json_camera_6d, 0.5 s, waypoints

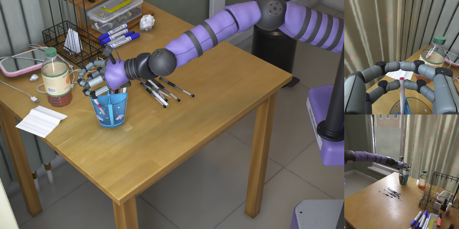R -260 -95 1462, -93 18 31, 9 -72 69, 0, tips 18 -8 130, 18 5 130, -18 11 131, -18 -10 131. Camera 1049, -2 -76 -65
{"arm": {"position": [-0.260, -0.095, 1.462], "rotation": [-0.345, -0.671, -0.656, 0.085, -0.719, 0.690], "gripper": 0.000, "thumb": [0.018, -0.008, 0.130], "index": [0.018, 0.005, 0.130], "middle": [-0.018, 0.011, 0.131], "ring": [-0.018, -0.010, 0.131]}}

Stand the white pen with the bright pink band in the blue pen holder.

{"arm": {"position": [-0.252, -0.071, 1.487], "rotation": [-0.353, -0.668, -0.655, 0.085, -0.720, 0.689], "gripper": 0.000, "thumb": [0.018, -0.007, 0.130], "index": [0.018, 0.003, 0.129], "middle": [-0.018, 0.007, 0.129], "ring": [-0.018, -0.007, 0.129]}}
